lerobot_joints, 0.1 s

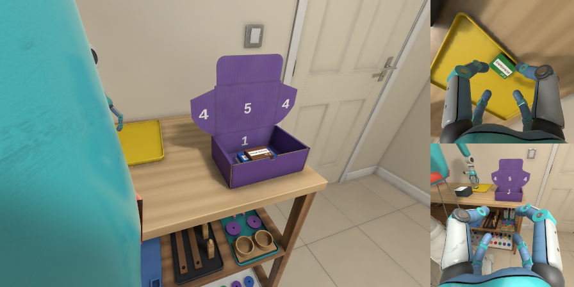R joints 0 40 -8 114 115 -66 63, 342 -183 206, 10 98 -15, 68 -18 -71, 60, tips 0 -37 123, 36 0 123, 0 36 123, -37 0 123. L joints 30 114 -103 93 141 -26 -67, 103 704 76, 1 0 -100, -96 29 0, 62, tips 0 38 123, 37 0 123, 0 -37 123, -37 0 123. Torso joints 581. Base. Head 57 31. Camera 123 75 338, 46 72 -52, 84 -54 0
{"right_j1.pos": -0.1, "right_j2.pos": 40.1, "right_j3.pos": -8.4, "right_j4.pos": 113.5, "right_j5.pos": 115.3, "right_j6.pos": -65.6, "right_j7.pos": 63.5, "right_grip.pos": 47, "right_thumb_x.pos": 0.0, "right_thumb_y.pos": -36.7, "right_thumb_z.pos": 123.3, "right_index_x.pos": 36.2, "right_index_y.pos": 0.0, "right_index_z.pos": 123.1, "right_middle_x.pos": 0.0, "right_middle_y.pos": 36.4, "right_middle_z.pos": 123.1, "right_ring_x.pos": -36.5, "right_ring_y.pos": 0.0, "right_ring_z.pos": 123.0, "left_j1.pos": 29.8, "left_j2.pos": 113.9, "left_j3.pos": -103.1, "left_j4.pos": 93.3, "left_j5.pos": 140.7, "left_j6.pos": -25.8, "left_j7.pos": -67.0, "left_grip.pos": 49, "left_thumb_x.pos": 0.0, "left_thumb_y.pos": 37.6, "left_thumb_z.pos": 123.2, "left_index_x.pos": 37.2, "left_index_y.pos": 0.0, "left_index_z.pos": 122.7, "left_middle_x.pos": 0.0, "left_middle_y.pos": -37.4, "left_middle_z.pos": 123.2, "left_ring_x.pos": -37.1, "left_ring_y.pos": 0.0, "left_ring_z.pos": 122.6, "t1.pos": 581.0, "forward.pos": 0.0, "left.pos": 0.0, "turn_left.pos": 0.0, "pan.pos": 57.4, "tilt.pos": 31.5}

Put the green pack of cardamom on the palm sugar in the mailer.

{"right_j1.pos": -0.2, "right_j2.pos": 40.1, "right_j3.pos": -8.4, "right_j4.pos": 113.5, "right_j5.pos": 115.4, "right_j6.pos": -65.6, "right_j7.pos": 63.4, "right_grip.pos": 48, "right_thumb_x.pos": 0.0, "right_thumb_y.pos": -37.0, "right_thumb_z.pos": 123.3, "right_index_x.pos": 36.6, "right_index_y.pos": 0.0, "right_index_z.pos": 123.2, "right_middle_x.pos": 0.0, "right_middle_y.pos": 36.8, "right_middle_z.pos": 123.1, "right_ring_x.pos": -36.3, "right_ring_y.pos": 0.0, "right_ring_z.pos": 123.1, "left_j1.pos": 28.6, "left_j2.pos": 109.1, "left_j3.pos": -104.0, "left_j4.pos": 90.5, "left_j5.pos": 142.8, "left_j6.pos": -23.1, "left_j7.pos": -67.7, "left_grip.pos": 49, "left_thumb_x.pos": 0.0, "left_thumb_y.pos": 37.6, "left_thumb_z.pos": 123.3, "left_index_x.pos": 37.5, "left_index_y.pos": 0.0, "left_index_z.pos": 122.7, "left_middle_x.pos": 0.0, "left_middle_y.pos": -37.8, "left_middle_z.pos": 123.1, "left_ring_x.pos": -37.5, "left_ring_y.pos": 0.0, "left_ring_z.pos": 122.7, "t1.pos": 580.9, "forward.pos": -0.1, "left.pos": 0.0, "turn_left.pos": 0.0, "pan.pos": 57.2, "tilt.pos": 31.5}
